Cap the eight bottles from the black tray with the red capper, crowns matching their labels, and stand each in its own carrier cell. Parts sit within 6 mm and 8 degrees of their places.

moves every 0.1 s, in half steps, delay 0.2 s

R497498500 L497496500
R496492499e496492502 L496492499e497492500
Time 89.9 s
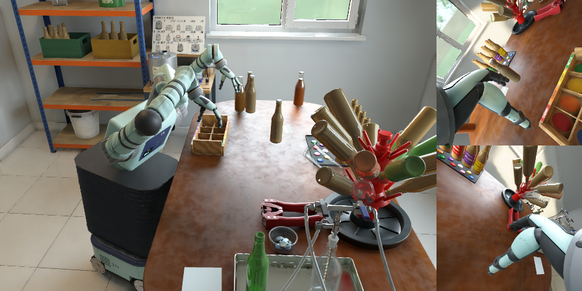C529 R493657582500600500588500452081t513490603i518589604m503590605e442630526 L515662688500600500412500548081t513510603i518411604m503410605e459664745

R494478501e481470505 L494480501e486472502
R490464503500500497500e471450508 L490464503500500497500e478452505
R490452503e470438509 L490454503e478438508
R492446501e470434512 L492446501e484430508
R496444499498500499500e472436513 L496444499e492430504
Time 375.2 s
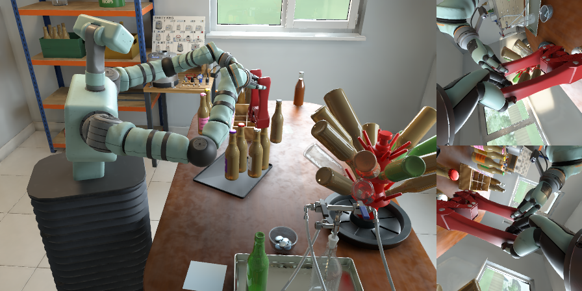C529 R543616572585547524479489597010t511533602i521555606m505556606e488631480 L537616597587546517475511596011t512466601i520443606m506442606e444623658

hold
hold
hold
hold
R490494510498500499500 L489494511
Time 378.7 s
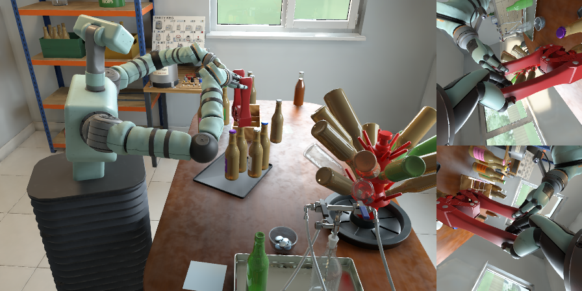C529 R527620582586547521479493598010t511533602i522555606m505557606e489631485 L521620608587547516476512596011t511465601i521443606m504442607e428619673

R497510498498500499500 L496510499
R497506498 L496506499
R496504499 L497502498
R496502499 L497500498
R497502498 L497500498
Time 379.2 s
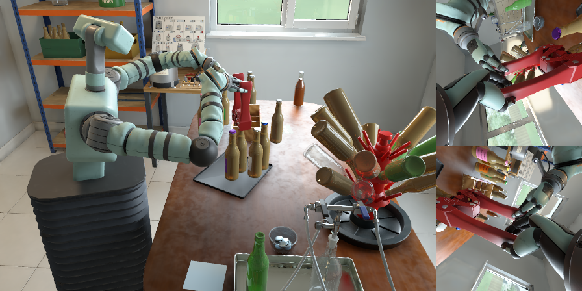C529 R527623581586546522479493598010t511533602i522555606m505557606e489634484 L520623608588545516476512596011t511465601i521443606m504442607e428622674

R497502498 L496500499
L496500499
R498500499 L497500498
R498502499 L497500498t502477486i499514496
R497500498
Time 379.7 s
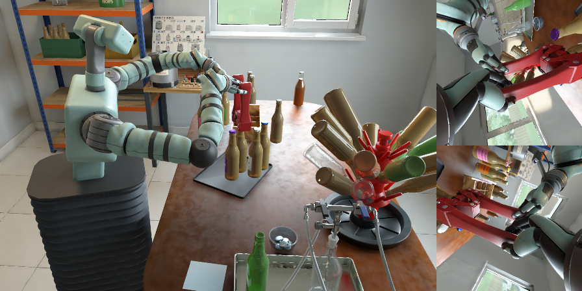C529 R527624582586546522479493598010t511533602i522555606m505557606e489635484 L520625608588545516476512596011t511465601i521443606m504442607e428623674

hold
hold
R497500498 L496498499
R498504493503500500500 L495504503498500499500
R503506474518500504500 L490508523484500495500
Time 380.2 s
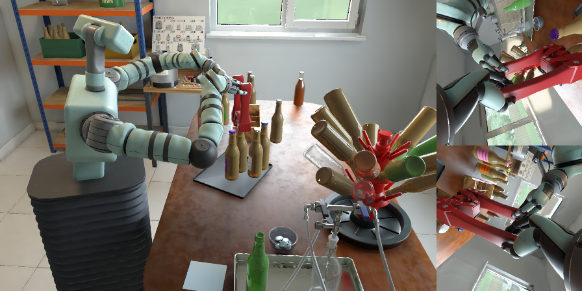C529 R527625582586546522479493598010t511533602i522556606m505557606e489635484 L520625608588545516476513596010t511465601i522443606m505441607e428623674

R510508452534500509500 L485510544466500491500
R515518433549500513500 L480518564451500487500
R519528421559500516500 L478530577441498484500
R522542418563500517500 L477542578435498482500
R522554418566500516500 L478554577432500482500
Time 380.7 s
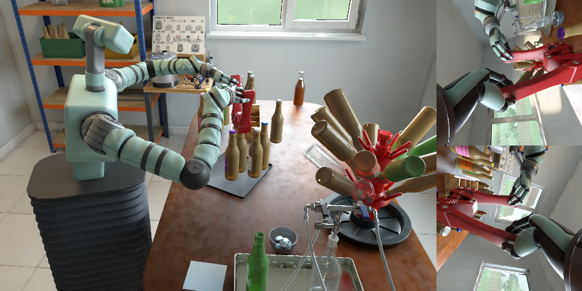C529 R529629571582544536480463591010t511533601i521556606m505557606e483647473 L518630618591541503478542588010t510465601i522443606m505441607e418632679

R519562424568502518500 L481564572434500481500
R516568434565502518500 L483570563435498482500
R514572447559502516500 L486572550438498485500
R511572457554500515500 L487572539444500487500
R509574466552500515500t505517492i496480493m499480491e474520495 L491574531450500489500t506484493i495519494m500520491
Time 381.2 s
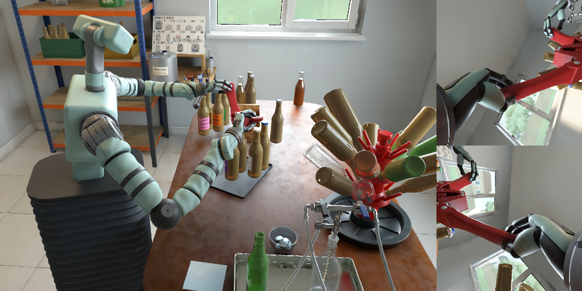C529 R534644552576527559490415551010t510534601i522556606m505558607e462672459 L513645637596521482489588546010t510464600i522442606m505440607e400656680

R510572475546500513500e481522508 L495572522453502488500
R509570482540500514500 L499570517458502492500
R506566489536498513500 L501566511461500495500
R505560494531498512500 L501560506467500494500
R504552498527498511500 L502552501471502495500
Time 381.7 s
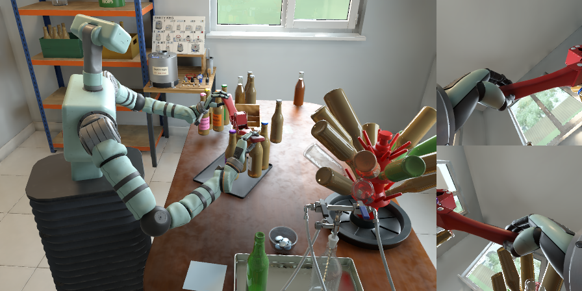C529 R535660545573506568500400508010t511537601i523558607m506560607e455680460 L511661643597499475501600503010t511461600i521440606m507438607e400672671

R502542501521498509500t505517491 L501542498477502497500
R499526502515498507500 L500526497484502498500t505482491
R497502500494500501500 L498502496505500504500
R502476501471500495500 L501476498525500510500t504485491e490468535
R502442507453500491500 L504444495544500515500t505484491
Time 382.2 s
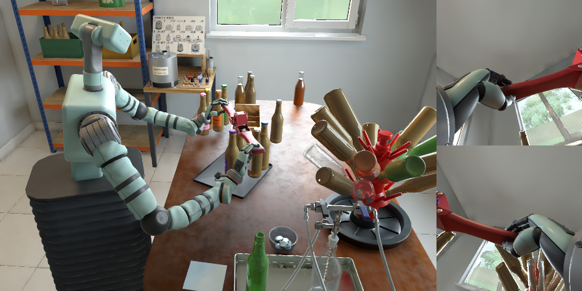C529 R536668545571495570506401488010t511536601i523558606m506560607e454685467 L511669643596489475507598482010t511462601i521440606m507438607e402680663

R493414515443500485500t505522489i496484494m499485494 L502416484558500517500t505480489i498516495m499516494
R483400528432500480500 L499400469568500518500
R482398542426502480500 L505398455575500518500
R481404559424502481500 L515404443576500519500
R480414571422500479500t506524488i497486495m500487494 L520414432576498519500
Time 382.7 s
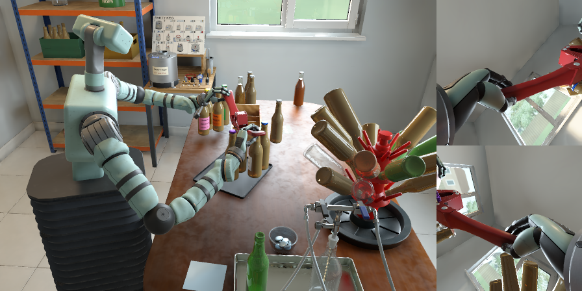C529 R535650549574522564494408538010t510532602i521554606m505555606e458674456 L512651640596515477493595532010t510466602i520444606m506443606e399664677

R480428581423500478500 L522426421578498521500
R476438585425502479500 L521438412576500519500t506478488i498514495m499514494
R475452587429502480500 L520452414572500519500e579390483
R477466581436500480500 L519466418566498516500e580412469
R479480565448500485500 L514478430554500512500
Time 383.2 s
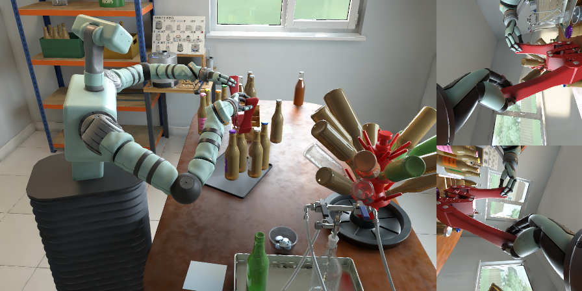C529 R530631568581544538482458589011t510532602i519555606m506555606e478655467 L517631621592540500479548585010t511466602i520444606m506443606e411636682

R483488550460500489500 L511488447539500508500
R491494528478500493500 L506494469522500505500
R497496510 L501496488
R499492502 L500492497
R498484499 L500484497
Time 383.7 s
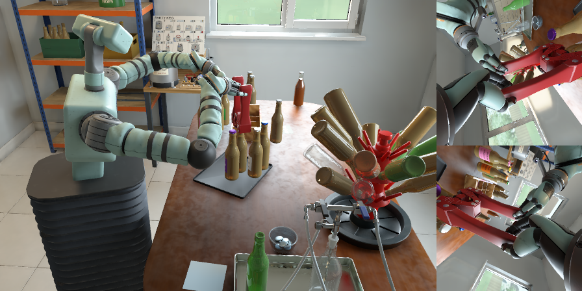C529 R527626581587545521479494598011t510532602i520555606m506555606e488635483 L520626608588544517476512596011t511466602i520444606m506443606e426621674

R498476499t505525487i499486495m498488495 L498476496
R497470498 L495470496500500500500
R494468498 L494468498
R494466498 L496466499
R497466498 L498466499
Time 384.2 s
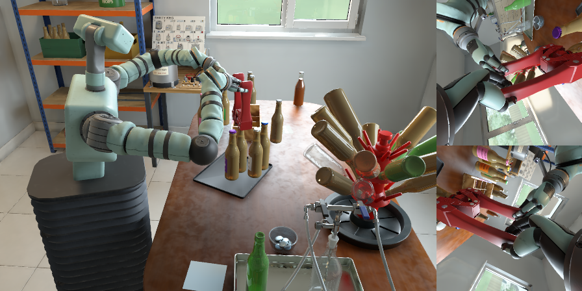C529 R527622582587545521479494598011t511532602i521554606m505555606e489632484 L520622608588545517476512596011t512466602i520444606m507443606e427618674

R498470499 L498470499t503477488m498513495
R498480499 L497480498
hold
hold
hold
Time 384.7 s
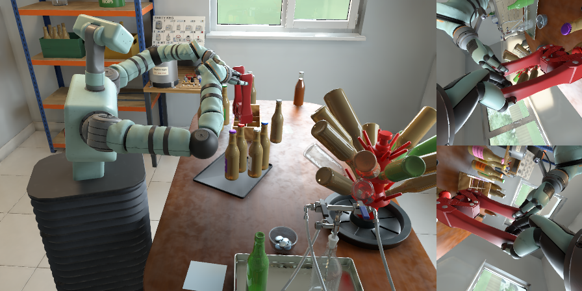C529 R527616582587545521479494598011t511532602i521555606m505555606e489627485 L520616608588545517476512596011t511466602i520444606m506443606e427614673

hold
hold
hold
hold
R496496486t504525487i497487496 L498496486
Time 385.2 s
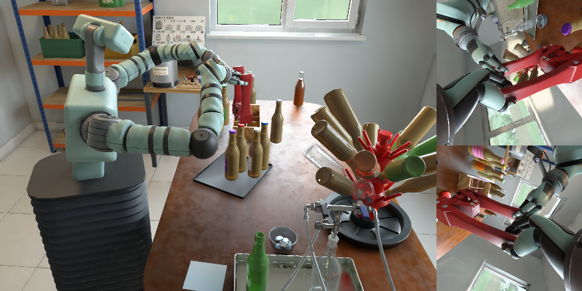C529 R527616582587545521479494598011t511532602i521555606m505555606e489627485 L520616608588544517476512596011t511466602i520444606m505442606e427614673

R495494473 L497494472
R496494456 L496492456
R496492446 L496492446
R497492452 L497492452503500500500
R498494468 L497494465
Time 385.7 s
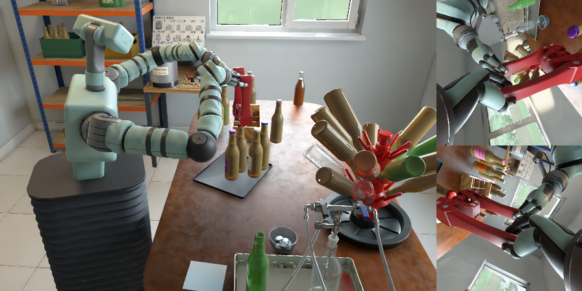C529 R527615575587545521479494598011t510532602i521555606m505556606e488627480 L520615601588544517476512596011t511466602i520444606m505442606e430614671

R497494485 L497496485t504477487
L497496498
R497496500 L496496502
hold
hold
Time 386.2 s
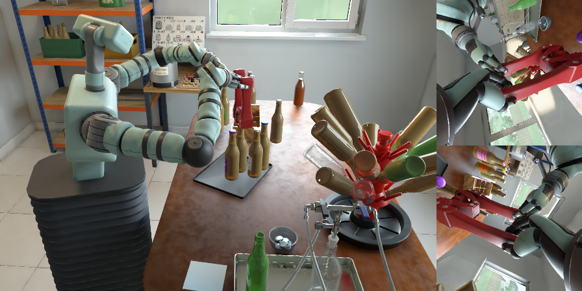C529 R527615569587545522479494598011t510532602i521555606m505556606e486627473 L521615595588544517476511596011t511466602i520443606m505442606e435613667

hold
hold
Rt504525486m500487495
hold
hold
R485498496502500501500 L485496496
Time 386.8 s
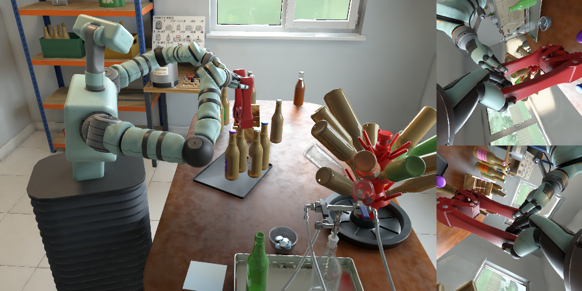C529 R527615569587545521479494598011t510533602i521555606m505556606e486627473 L521615595588544517476511596011t511466601i520443606m505442606e435613667

R473500492 L473498492t503477487i499514496
R461504487e496512489 L460504489502500501500
R456508485502500501500 L454508487
R466514488 L465512490
R481516495 L479514494
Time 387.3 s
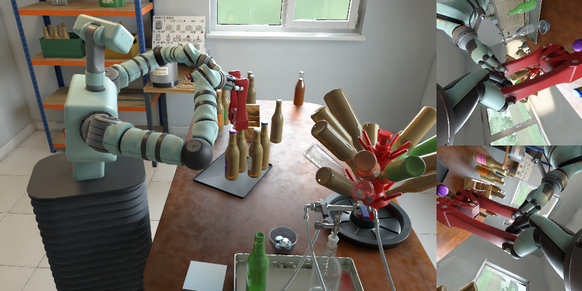C529 R521616567586546522479493597010t510533602i521556606m505556606e485628471 L515616593588545517476510597011t511466601i521443606m505442606e433613668

R491510498 L491510498
hold
R497496500 L496496499
hold
hold
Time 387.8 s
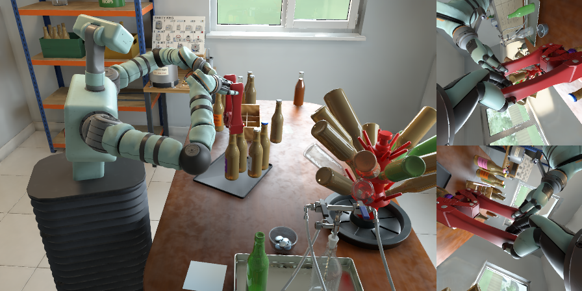C529 R518619566586546522479492597010t510533602i521556606m505556606e484630469 L511619592588545517476510597011t511466601i521443606m506442606e432615669

hold
hold
hold
Lt503476486
hold
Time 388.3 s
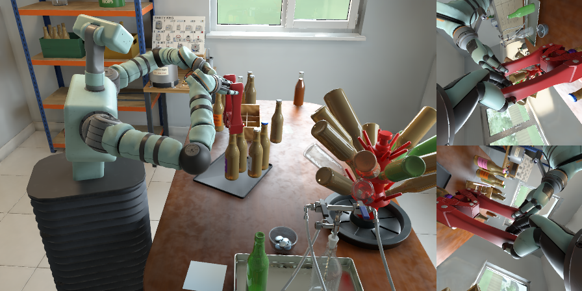C529 R517619566586546522479492597010t510533602i521556606m505556606e484630469 L511619592588545517476510597011t511466601i521443606m506442606e432615669

hold
R496504499500500497500 L496504499
R497510498 L494512501500500497500
R497512498 L496512499
R496510499 L497508500
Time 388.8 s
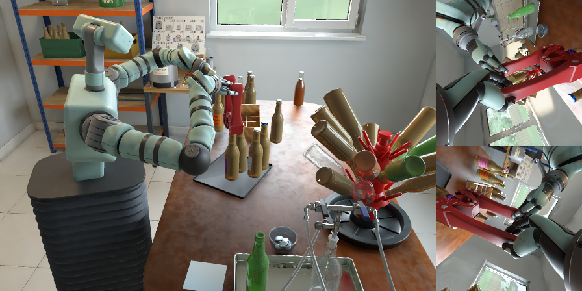C529 R517620566586545523479492597010t510533602i521556606m505556606e484631468 L511620592588545517476511597010t511465601i521443606m506442606e432615669

R496506499 L497506500
R497504498 L496504499
R498502499 L496502499
R497500500 L497500500
R496500499 L497500500
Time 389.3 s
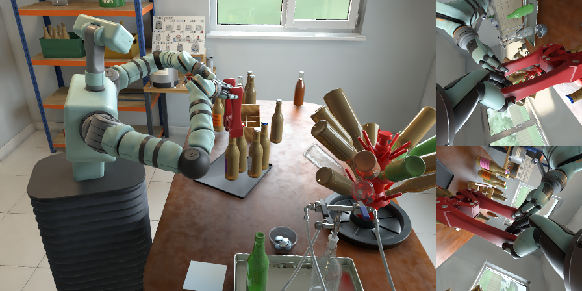C529 R517624566586545523479492597010t510533602i521556606m505556606e484633468 L511623592588544517476511597010t511465601i521443606m506442606e432618670

R497500498 L496500499
R498500499 L496500499
R497500500t504525485m499487495 L496500499
hold
hold
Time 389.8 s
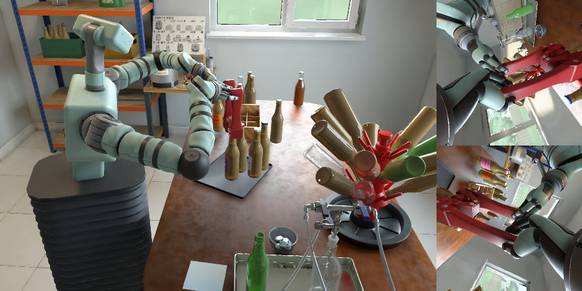C529 R517625566586545523479492597010t510533602i521556606m505556606e484634468 L511625592588544517476511597010t511465601i521443606m506442606e432619670

L497496500
R497496498
hold
Li497515495m500513495
hold
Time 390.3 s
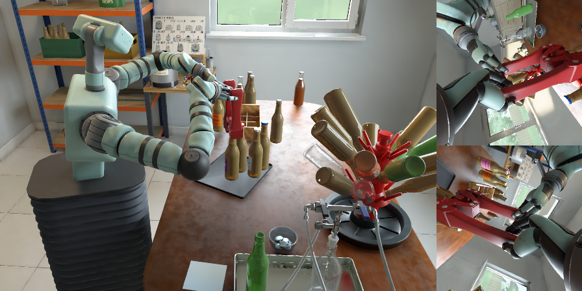C529 R517625566586545523479492597010t510533601i521556606m505557606e484634468 L511625592588544517476511597010t511465601i521443606m506442606e432619670

R497500500 L496500499
R498504496503502500500 L495504503498500499500
R503506474518502504500 L490506523484500495500
R510508452534500509500 L484510546465498490500
R514518434549500513500 L479518565450500486500
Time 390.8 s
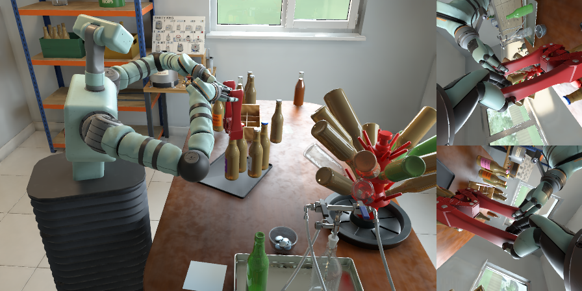C529 R518626565586545524479489597010t510533601i521556606m505557606e483635467 L511626593589544515476514596010t511465601i520443606m507442606e432620671

R518528422560500514500 L476528575441500484500
R519540418566500516500e406612441 L477542578435500482500
R520552419568502518500 L477554578434500481500
R520562426566502516500 L480564574434498481500
R518568435563502517500 L482570565435498482500
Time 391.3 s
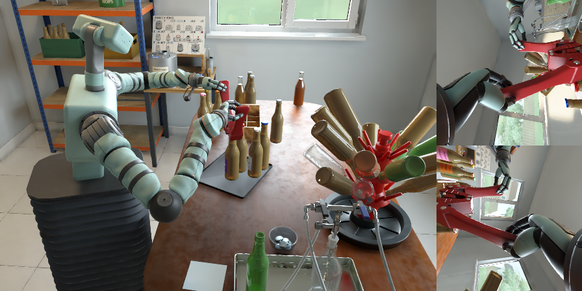C529 R522634547580538547483439577010t509533601i521556606m505557606e465657449 L506634611594534494482563575010t510465601i520443606m507442606e411647680

R514572447560502517500 L486574553438498485500
R511570457556502516500 L489572540443498485500
R509572466550500514500t506517493i496480493m499480491 L492572532449500488500t505484492i497519493m497520491
R509570476546500513500 L496570525453500488500
R507566485542498515500 L499566517458500492500t506486493
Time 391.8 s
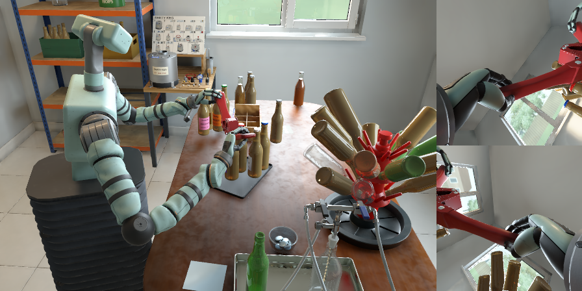C529 R525652533576517563495405531010t509538599i522559607m505561608e446673444 L502652625597512480494596528010t510461599i521440606m507438607e391686661

R505560491537498514500t505516492 L499562512462500493500i498520494
R502556494531498512500i497479493 L499558507467502494500
R504550498527498511500 L502552504470502496500
R502540501523498510500 L503540500475502496500
R500524503515498507500t505519490 L501526498482502496500t504482491
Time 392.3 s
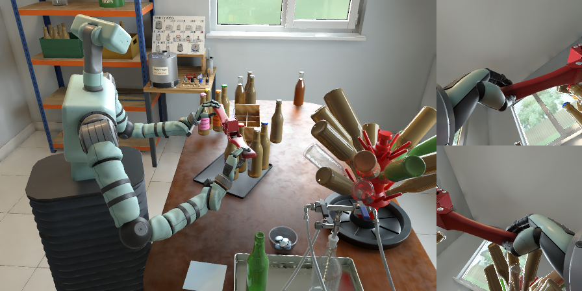C529 R526666530573499568504400495010t511536601i520558606m505559607e442682451 L501666628597494476504600492011t512463601i521441606m505439606e388697645

R499502502494500501500 L500502500502500504500t504483491
R502474501472500496500 L503474500525500510500t504485492
R502442507453500491500 L504442495544500515500
R495412516441500484500t505521489i498483494m500484493 L503412487559500516500t505480489i497516495m500516494
R483400528432500482500 L501398470568500518500t505478488i497514495m500514494
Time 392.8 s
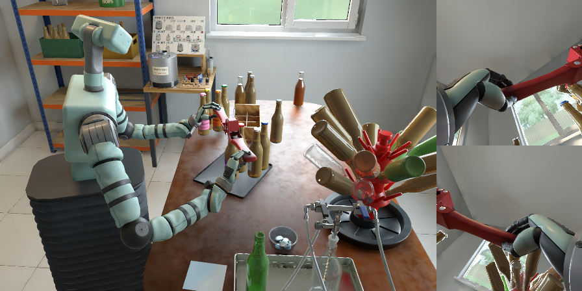C529 R527666530573503568504400500010t511533602i520555606m505556606e442683452 L502666628597497476502600496011t511466602i521444606m505442606e389697644

R481398544426500480500t505523488m500486494 L506396454574500520500
R481404559423500478500 L514402440576500519500
R481414572423502478500 L519414431578498518500
R480428581425502479500 L522426421576498519500
R475438587425500479500e607404551 L521436415576498519500e603302528
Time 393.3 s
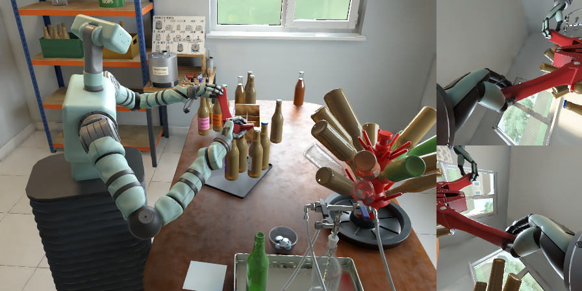C529 R524640540577532555488422562010t510533602i520555606m506556606e452666443 L504640618595527485486580558010t510466601i519443605m505442606e397672672

R476452585429500480500 L520452416572498519500
R477466581435502482500 L519466421564500515500
R478478567447500484500 L515478433554500512500
R482488552461500487500 L510488449541500509500
R489494530478500493500 L505492471521502506500
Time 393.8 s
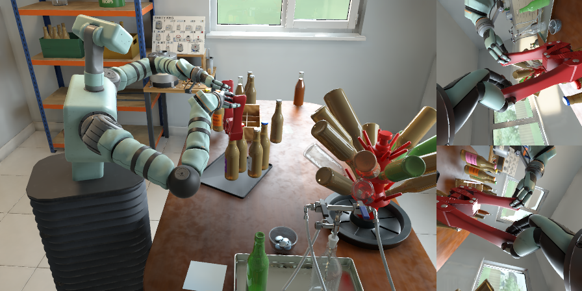C529 R519627561585544528480478595010t511532602i520555606m506556606e478643459 L510627597590542512476525594011t511466601i519443605m505442606e424626676

R496496512 L501494488506502502500
R498492503t505524487i498485495m499487495 L500490497
R497486500 L498484499
R497476500 L496476499
R494470501 L494470498
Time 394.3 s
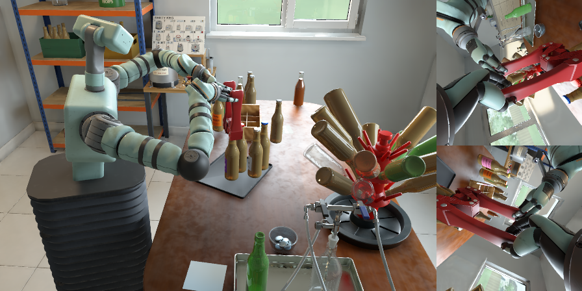C529 R517626566587544522479492598011t512533602i520555606m506556606e483635467 L511626592589543517476510596011t512466602i520443605m505442606e431616670

R494468501 L496468499
R496468499500500500500 L496466499t503478488i499514496m499514495
R498468499 L497468500
R498468499 L497470500
L496480499
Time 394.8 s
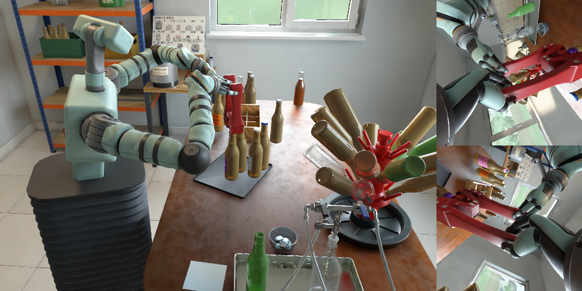C529 R517618566587544522479492597011t512533602i520555606m506556606e484630468 L511618592589543517476511597011t512466601i520443605m505442606e431612670

R497492500
hold
L498496499
R497496498
hold
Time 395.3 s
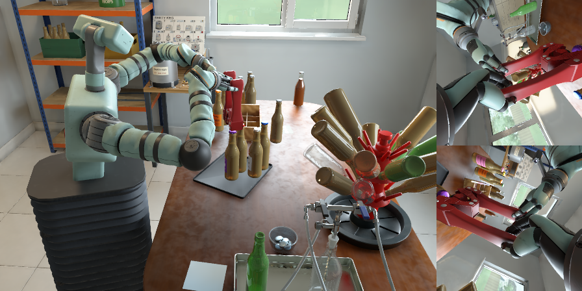C529 R517616566587544522479492597011t512533602i520555606m506556606e485627468 L511615592589543517476511596011t512466601i521443606m505442606e431609670

R496494502 L494494501
R493486509 L493486509
R492478517 L491478518
R491474521 L490474523
R488474521t504525486 L491474521
